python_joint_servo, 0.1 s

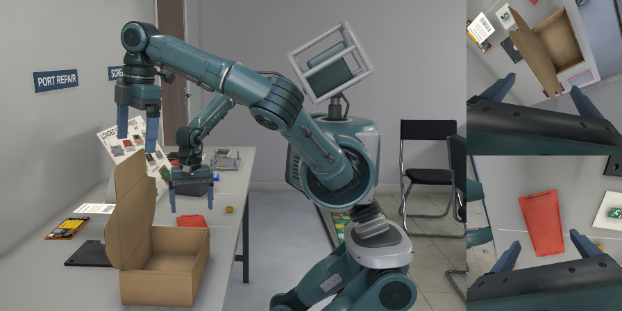R joints 126 -7 -128 80 -41 64 -46, 442 62 67, -1 0 -100, 95 31 -1, 98. L joints 145 42 -126 61 -59 106 -121, 493 375 331, 12 -2 -99, -72 69 -10, 110. Torso joints 266. Base. Camera 202 1231 504, 10 -97 -23, -100 -10 -1
right.servo_j([2.207, -0.120, -2.227, 1.399, -0.716, 1.123, -0.802])
right.gripper.move(0.098)
left.servo_j([2.531, 0.733, -2.196, 1.071, -1.029, 1.844, -2.104])
left.gripper.move(0.110)
torso.move(0.266)
base.move(0.000, 0.000, 0.000)

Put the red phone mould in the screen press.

right.servo_j([2.162, -0.114, -2.207, 1.410, -0.785, 1.109, -0.740])
left.servo_j([2.532, 0.736, -2.196, 1.078, -1.030, 1.841, -2.102])
torso.move(0.267)
